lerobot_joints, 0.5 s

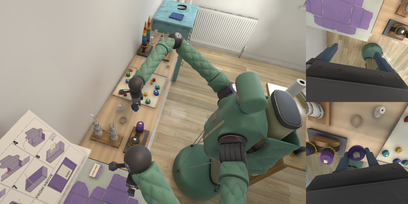R joints 114 25 -101 105 -70 84 51, 692 46 179, 0 0 -100, 43 -90 0, 47. L joints 143 79 -109 113 113 -116 38, 544 524 348, 0 0 -100, 0 -100 0, 110. Torso joints 458. Base. Camera 502 732 1102, 7 -63 -77, -97 -23 10
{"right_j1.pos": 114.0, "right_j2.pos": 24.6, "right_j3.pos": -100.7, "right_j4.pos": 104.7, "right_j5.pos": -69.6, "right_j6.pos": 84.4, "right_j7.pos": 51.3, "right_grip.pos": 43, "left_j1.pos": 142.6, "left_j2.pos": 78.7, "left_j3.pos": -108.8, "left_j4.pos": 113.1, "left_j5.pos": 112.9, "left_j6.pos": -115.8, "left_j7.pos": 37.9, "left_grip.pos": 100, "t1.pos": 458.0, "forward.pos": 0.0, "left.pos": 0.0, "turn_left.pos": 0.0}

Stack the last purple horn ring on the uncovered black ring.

{"right_j1.pos": 109.9, "right_j2.pos": 11.9, "right_j3.pos": -93.1, "right_j4.pos": 99.1, "right_j5.pos": -70.8, "right_j6.pos": 87.9, "right_j7.pos": 10.1, "right_grip.pos": 34, "left_j1.pos": 142.6, "left_j2.pos": 78.6, "left_j3.pos": -108.8, "left_j4.pos": 113.2, "left_j5.pos": 112.9, "left_j6.pos": -115.7, "left_j7.pos": 38.1, "left_grip.pos": 100, "t1.pos": 458.2, "forward.pos": 0.0, "left.pos": 0.0, "turn_left.pos": 0.0}
